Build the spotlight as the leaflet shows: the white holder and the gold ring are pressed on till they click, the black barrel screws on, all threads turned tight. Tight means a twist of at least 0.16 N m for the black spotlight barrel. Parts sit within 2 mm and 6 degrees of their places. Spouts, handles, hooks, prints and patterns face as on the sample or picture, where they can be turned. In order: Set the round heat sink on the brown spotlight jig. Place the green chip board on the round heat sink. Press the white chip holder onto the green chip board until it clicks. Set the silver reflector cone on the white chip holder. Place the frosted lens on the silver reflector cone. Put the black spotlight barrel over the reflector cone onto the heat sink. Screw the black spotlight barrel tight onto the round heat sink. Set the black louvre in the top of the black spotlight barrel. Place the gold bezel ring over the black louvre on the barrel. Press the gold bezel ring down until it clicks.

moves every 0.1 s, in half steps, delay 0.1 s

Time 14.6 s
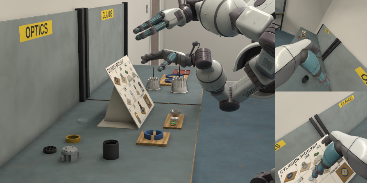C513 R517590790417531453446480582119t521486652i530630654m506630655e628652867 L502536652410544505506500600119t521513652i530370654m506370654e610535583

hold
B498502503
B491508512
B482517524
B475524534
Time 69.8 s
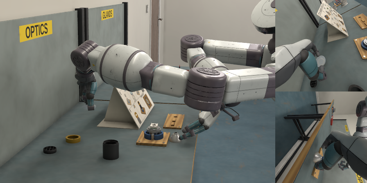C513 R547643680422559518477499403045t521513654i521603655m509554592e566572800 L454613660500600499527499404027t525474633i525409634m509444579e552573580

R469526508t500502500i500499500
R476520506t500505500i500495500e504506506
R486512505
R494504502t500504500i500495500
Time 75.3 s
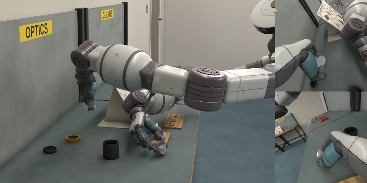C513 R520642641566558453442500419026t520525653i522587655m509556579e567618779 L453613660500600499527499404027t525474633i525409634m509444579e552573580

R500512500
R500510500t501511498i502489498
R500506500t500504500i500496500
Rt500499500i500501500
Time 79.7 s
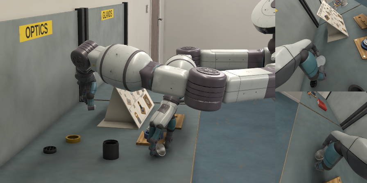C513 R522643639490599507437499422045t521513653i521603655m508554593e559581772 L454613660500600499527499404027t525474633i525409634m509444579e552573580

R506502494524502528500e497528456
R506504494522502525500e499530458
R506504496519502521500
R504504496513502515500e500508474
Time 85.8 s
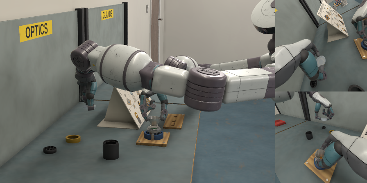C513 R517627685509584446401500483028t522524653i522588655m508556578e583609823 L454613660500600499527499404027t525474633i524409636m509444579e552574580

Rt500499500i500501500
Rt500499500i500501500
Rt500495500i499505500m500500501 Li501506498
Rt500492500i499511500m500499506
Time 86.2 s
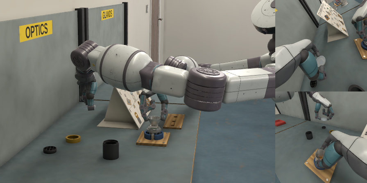C513 R517627685509584446401500483031t522522653i522590655m508556578e583609823 L454613660500600499527499404027t525474633i524409636m509444579e552574580

Rt500490500i499512500m500500507
Rt500492500i500510500m500500507
Rt500496500m500500507
Rm500499506
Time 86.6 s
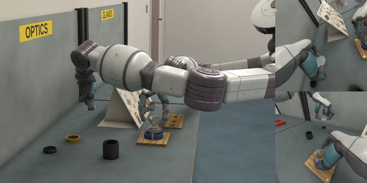C513 R517627685509584446401500483046t521513653i521602655m508556585e583609823 L454613660500600499527499404027t525474633i525409635m509444579e552574580

Rm500499506
hold
hold
hold
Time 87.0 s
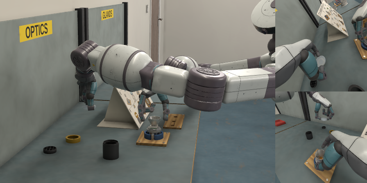C513 R517627685509584446401500483048t521511653i521604655m508555593e583609823 L454613660500600499527499404027t525474633i525409635m509444579e552574580

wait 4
R500488500 L508498502
R502474500 L520496505
R504460504e494472504 L541496513502498500500
R505454514500504500500e499468512 L561502520
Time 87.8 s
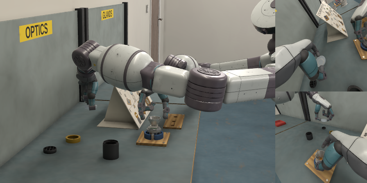C513 R517624686509584446401500483048t521511653i521604655m508555593e583608823 L455613661500600499527499404027t525474633i525409635m509444579e553574579

R517460547500512500500e522476537 L580508527502498500500
R529474582500522500500e546486563 L596512534504496500500
R536484602500528500500e560492572 L604516537504496500500
R538488605500532500500e564494570 L606518537504496500500
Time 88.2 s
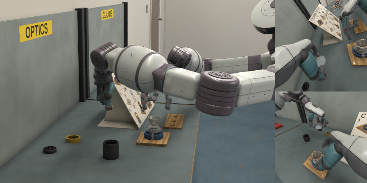C513 R520616695504584445400500493048t521511653i521604655m508555593e587603831 L472614667500600501530501404027t525474633i525409635m509444579e561575570

R538492603500534498500e566494568 L604522535504496500500
R536496600500534498500e568494562 L604524533504496500500
R534498596500528498500e569494556 L602524532504496498500
R531502586502524498500e563494550 L596524532504496498500
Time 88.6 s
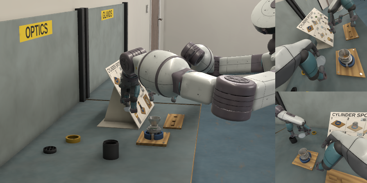C513 R527614718490583445402500518048t521511653i521604655m508555593e602602846 L494619675498600503533503406027t525474633i525409635m509444579e571576561

R520508561502516498500e546496535 L582526529504498498500
R510508535502508500500 L565522522504498498500
R503508514 L541520513
L522514507
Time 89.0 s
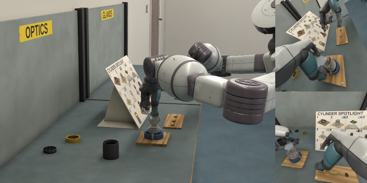C513 R532615732484583447405500530048t521511653i521604655m508555593e613602854 L513624681498600505535505407027t525474633i525409635m509444579e577577556

L510508503
R500500500
hold
hold
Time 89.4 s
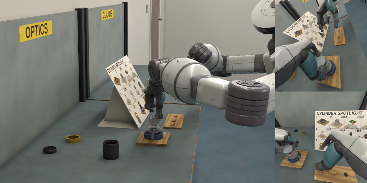C513 R532615732484584447405500530048t521511653i521604655m508555593e613602855 L516626682498600505535506407027t525474633i525409635m509444579e578578556

L498504504500500502500
L498510506502500504500
L498512504502500504500
L500512500
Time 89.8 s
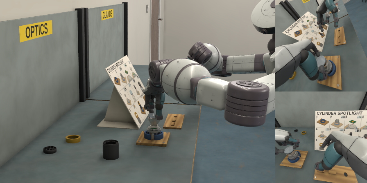C513 R532615732484584448405500530048t521511653i521604655m508555593e613602855 L515627683496600506535507407027t525474633i525409635m509444579e578578556

L500512500
L500510500
L498510500t500497501i501506498
hold
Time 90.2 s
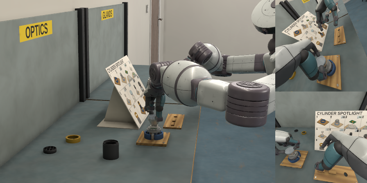C513 R532615732484584448405500530048t521511653i521604655m508555593e613602855 L516628683496600506535507407026t524473632i525409635m509444579e578579556

hold
hold
L500504502t500499500i500503499
L500502502t500500499i500500501
L498502502t500501500i500499500
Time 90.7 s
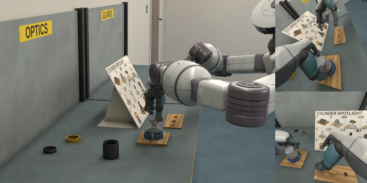C513 R532615732484584448405500530048t521511653i521604655m508555593e613602855 L516628683496600506535507407026t524474632i525409635m509444579e578579556

hold
Lt500502501i500498500
Lt500502502i500498501
Lt498504505i499496504
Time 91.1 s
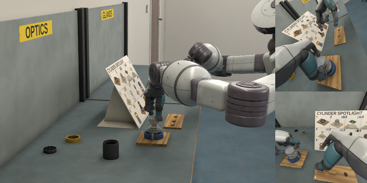C513 R532615732484584448405500530048t521511653i521604655m508555593e613602855 L515628683496600506535507407028t524474632i525408635m509444579e578579556

Lt498504505i499497504
Lt497504506
Lt499502503m500501505
Lt498501502i499499501m500500507
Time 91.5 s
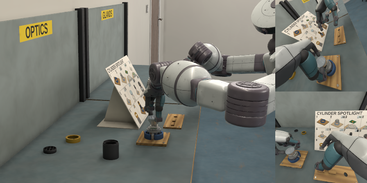C513 R532615732484584448405500530048t521511653i521604655m508555593e613602855 L515629683496600506535507407034t522478637i524405639m509444579e578579556

L500498500t500502503i499498504m500500507
L500496500t501502503m500500507
L500496500m500501506
L500494500m500501505
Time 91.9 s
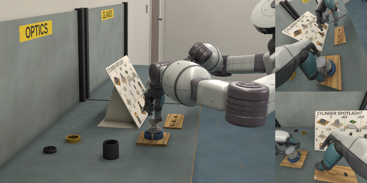C513 R532615732484584448405500530048t521511653i521604655m508555593e613602855 L515628683496600506535507407037t521481641i523403643m509444587e578579556

L500484500m500501503
L500474500
L500460500m500500501
L500450500
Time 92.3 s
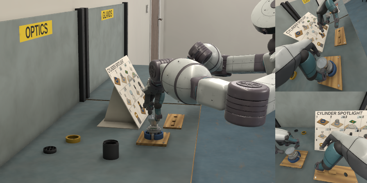C513 R532615732484584448405500530048t521511653i521604655m508555593e613602855 L515625683496600506535507407037t522481642i523403643m509446592e578578556

L500456500
L500470500
L500486500
hold
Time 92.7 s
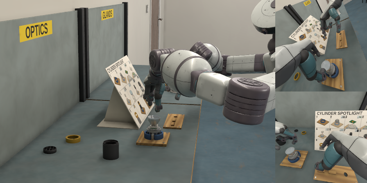C513 R532615732484584447405500530048t521511653i521604655m508555593e613602855 L515616683496600506535507407037t522481642i523403643m509445592e578576556

hold
hold
Lt501503503i501496504m500500505
Lt502512509i503485510m499494527
Lt500522511i506475510m498467552
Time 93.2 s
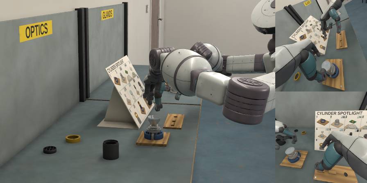C513 R532615732484584448405500530048t521511653i521604655m508555593e613602855 L515615683496600506535507407040t523483643i523400646m509446595e577576556

Lt493527507i506477507m498437555
Lt498519502i507484501m498435534
Lt502511499i506494500m503457510
Lt502505499i504497499m503478500
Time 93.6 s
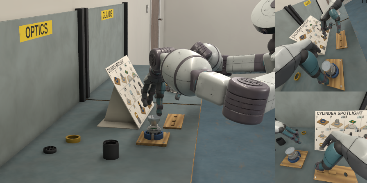C513 R532615732484584448405500530048t521511653i521604655m508555593e613602855 L515615683496600506535507407112t520510652i531372654m506384655e577576556

hold
Lt499501500
L496498494500498500500t500491502i500505501m500507500
L489496485498494500500t500487501i500509501m500512500e506492494
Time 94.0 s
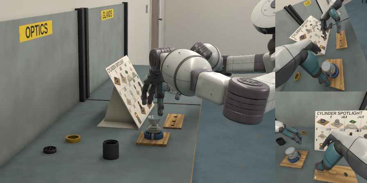C513 R532615732484584448405500530048t521511653i521604655m508555593e613602855 L515615683496600506535507407119t521514652i533371653m509370654e577576556

L478496473498486500500t500488501i500512501m500512500
L467500458500478500500t500490500i500511500m500510500
L459506447500470500500i500510500m500510500
L455510445498464498500t500497498i500510500m500511500
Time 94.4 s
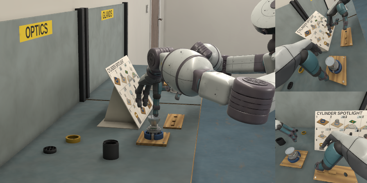C513 R532615732484584447405500530048t521511653i521604655m508555593e613602855 L510615676496600505547507412093t522499654i533385655m509385654e580576554

L457512447498464498500t500495499i500505500m500505500
L459512451498464500500t500495500i500505500m500505500
L461512451498462500500t500495500i500504500m500504500
L461512453498462498500t500494500
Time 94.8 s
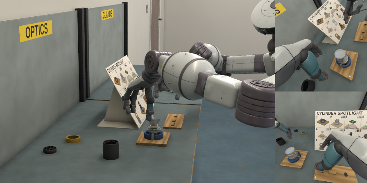C513 R532615732484584447405500530048t521511653i521604655m508555593e613602855 L500618664496600503570505428080t522494653i533393655m509393654e585577551

L461512453498462498500t500496500i500501500m500501500
L461512453496464500500t500493500i500503500m500503500
L461512453498464500500t500499500i501500500m501500500e502494498
L463514454498462498500
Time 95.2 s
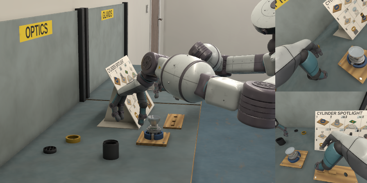C513 R532615732484584448405500530048t521511653i521604655m508555593e613602855 L492620653497600501587503451071t522488653i533396655m509397654e587578550

L461516451498462498500t500501500i500499500m500499500
L459520449498464498500
L455518449498466500500
L457520449498468500500
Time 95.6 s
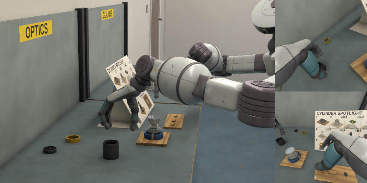C513 R532615732484584448405500530048t521511653i521604655m508555593e613602855 L483624642499600500597501477072t522488653i533396655m509396654e586577551

L465520456500474500500
L474518468500482500500
L487514483498490500500
hold
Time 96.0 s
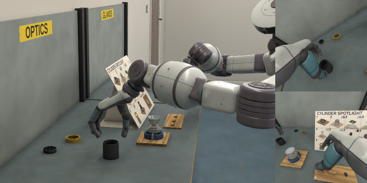C513 R532615732484584448405500530048t521511653i521604655m508555593e613602855 L477628634500600500600500494072t522488653i533396655m509396654e585578551

L498502500
hold
L500500500
L500506500
L500518502
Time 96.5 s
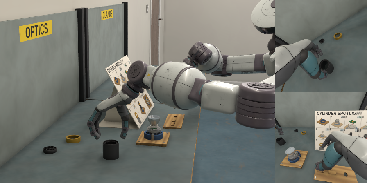C513 R532615732484584448405500530048t521511653i521604655m508555593e613602855 L476629633500600499600500495072t522488653i533396655m509396654e585578551

L500530502
L500540502
L500538500t500496500i500503500m500503500
L500526500t500494500i500505500m500505500
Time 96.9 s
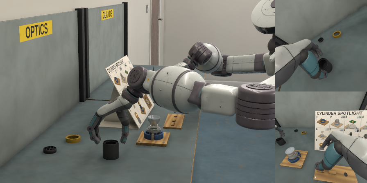C513 R532615732484584448405500530048t521511653i521604655m508555593e613602855 L476634633500600499600500495072t522488653i533396655m509396654e585579552

L500514500
Lt500496500i500505500m500505500
Lt500496500i500505500m500505500
Li500505500m500505500
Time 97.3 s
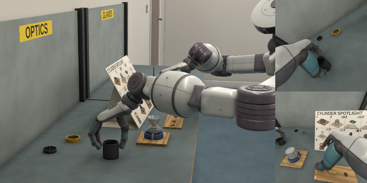C513 R532615732484584448405500530048t521511653i521604655m508555593e613602855 L476638633500600499600500495061t522483653i533401655m509401654e585580552

Lt500501500i500505500m500505500
Li500505500m500505500
Li500505500m501500500
Li500505500m500499500
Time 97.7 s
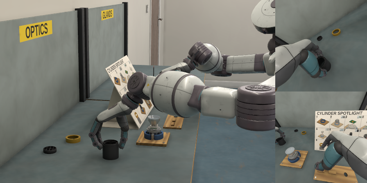C513 R532615732484584448405500530048t521511653i521604655m508555593e613602855 L476638633500600499600500495055t522482653i533407655m509407655e585580551

Lt500498500i501500500m500501500
L502492500t500490499i500503499m500505499
L502480500500498500500t501483498i499506499m500509498
L509462511500494500500t501480497i499509498m500509497
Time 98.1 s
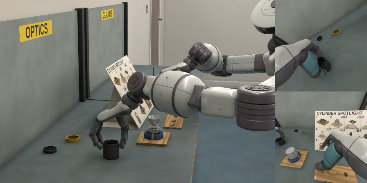C513 R532615732484584448405500530048t521511653i521604655m508555593e613602855 L476638633500600499600500495054t522482653i534409655m509408655e585580551

L520444527500488500500e490482503
L535434544500482500500t501481497i499511498m499511497
L550432561500478500500
L560442572500474498500
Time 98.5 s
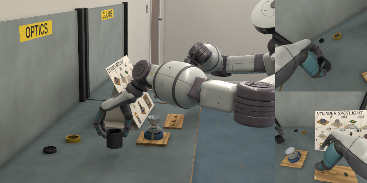C513 R532615732484584448405500530048t521511653i521604655m508555593e613602855 L480627639499600500600501504051t521480653i534410654m509409654e583577553

L561450578498470498500
L563456580498468500500
L567462582498468500500e430474556
L569468584498470498500e426468565
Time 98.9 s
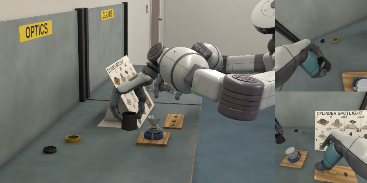C513 R532615732484584448405500530048t521511653i521604655m508555593e613602855 L494615655499600500597501525051t521481653i534410654m508409654e572574560

L569474584498472498500e423472573
L565482582500474498500e427476578
L561494578500478498500e433468578
L548504563498484498500e452456567
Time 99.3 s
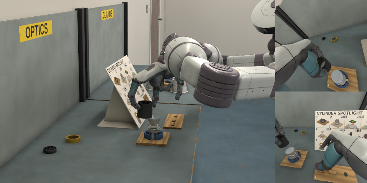C513 R532615732484584448405500530048t521511653i521604655m508555593e613602855 L508609674499600500589501545051t521481653i534410654m508409654e557568575

L530514538498490498500t502480497m500509498e473458544
L515514517e491470521
L506508504500498498500
hold
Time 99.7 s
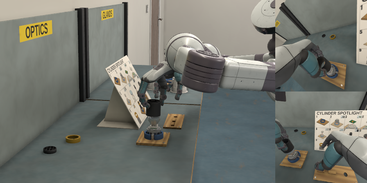C513 R532615733484584447405500530048t521511653i521604655m508555593e613602855 L515611683499600499585501553051t522481653i534410654m509409654e551560584

hold
hold
L502506502e500496502
L502512502e500492504
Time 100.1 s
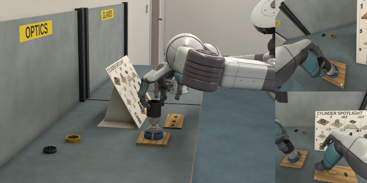C513 R532615732484584448405500530048t521511653i521604655m508555593e613602855 L515612683500600499585501553051t522481653i534410654m509409654e550560585

L502518502e502486500
L502524500e502492500
L502530500e500502498
L500534500
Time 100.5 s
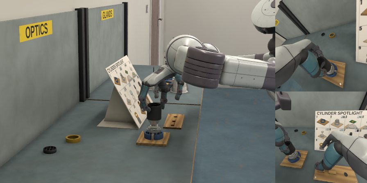C513 R532615732484584448405500530048t521511653i521604655m508555593e613602855 L516616684500600499585501553051t522481653i534410654m509409654e551558585

L500534500
L500532500
L500522500
L500514500
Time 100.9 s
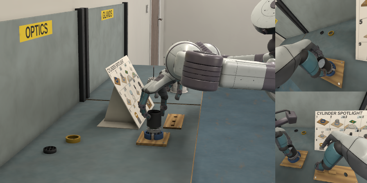C513 R532615732484584448405500530048t521511653i521604655m508555593e613602855 L516623684500600499585501553051t522481653i534410654m509409654e550561585

L500506500
hold
hold
L500504500500520498500t501483498i499508499m500508498
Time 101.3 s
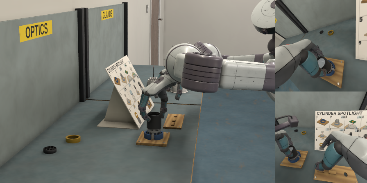C513 R532615732484584448405500530048t521511653i521604655m508555593e613602855 L516625684500600499585501553051t522481653i534410654m509409654e550562585

L500504500500544498500t501485499m500507499e531508460
L502504498500566500500t501486499i499507499
L502504498502584500500t501487499m500506499
Re498502500 L502504498502592498500i499506499e579526415
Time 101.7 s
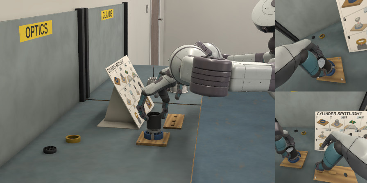C513 R532615732484584447405500530048t521511653i521604655m508555593e614601855 L516625684500600498598500518051t522481653i534410655m509409655e555563577

L502504498502592498500t500489499m500505499
L502504498502586500500
L502504498502582500500
L502504496502578498500
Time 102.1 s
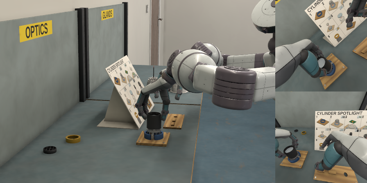C513 R532615732484583447405500530048t521511653i521604655m508555593e614601855 L516625684500600498589499454051t523481653i534409655m509409655e570568562

Re498500500 L502504498502574498500t499490499e527508480
L500504498502570498500
L500502498502570498500
L500504498500570498500
